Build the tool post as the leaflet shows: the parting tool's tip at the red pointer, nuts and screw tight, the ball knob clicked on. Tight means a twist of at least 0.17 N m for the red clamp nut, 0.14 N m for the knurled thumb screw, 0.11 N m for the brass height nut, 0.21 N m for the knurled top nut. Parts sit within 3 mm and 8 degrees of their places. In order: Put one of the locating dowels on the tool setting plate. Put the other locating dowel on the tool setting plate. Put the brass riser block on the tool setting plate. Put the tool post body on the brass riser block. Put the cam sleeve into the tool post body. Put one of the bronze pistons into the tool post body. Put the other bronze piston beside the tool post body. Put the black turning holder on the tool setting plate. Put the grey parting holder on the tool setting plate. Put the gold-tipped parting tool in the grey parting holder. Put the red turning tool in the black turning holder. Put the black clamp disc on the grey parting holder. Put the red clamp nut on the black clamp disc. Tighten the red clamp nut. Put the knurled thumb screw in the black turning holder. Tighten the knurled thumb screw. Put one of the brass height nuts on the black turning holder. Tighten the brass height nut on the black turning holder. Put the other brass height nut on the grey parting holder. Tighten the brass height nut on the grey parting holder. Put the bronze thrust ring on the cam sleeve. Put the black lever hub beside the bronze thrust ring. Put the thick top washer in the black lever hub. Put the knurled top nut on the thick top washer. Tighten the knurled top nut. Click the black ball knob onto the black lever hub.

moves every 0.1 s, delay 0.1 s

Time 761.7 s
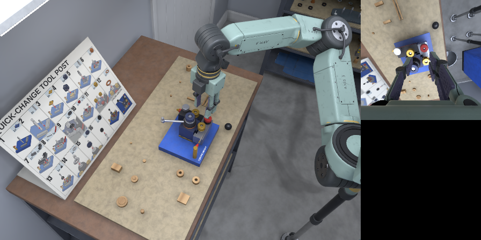C553 R522682404500600501574501432039e607637430

R542518513500499499500
R534524510
R524529507500499499500
R513534504
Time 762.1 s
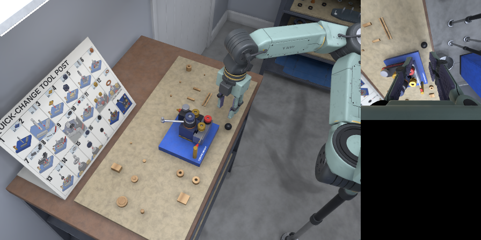C553 R540691409499600500575501433039e627644431

R505537502e506520506
R501531500
R500523500
R500512500
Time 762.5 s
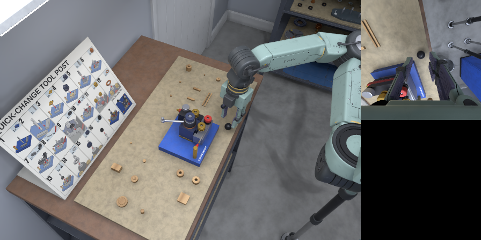C553 R544705410500600500575500434039e631652433

R500505500
hold
hold
hold
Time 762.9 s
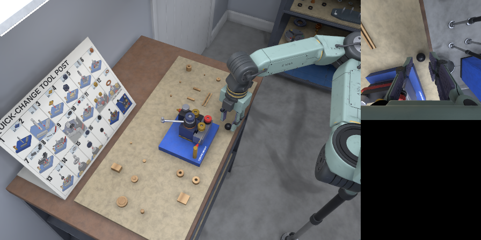C553 R544709410500600500575500434039e631653433

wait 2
R500502500
R500504500
R500508500
R500511499
R500512499
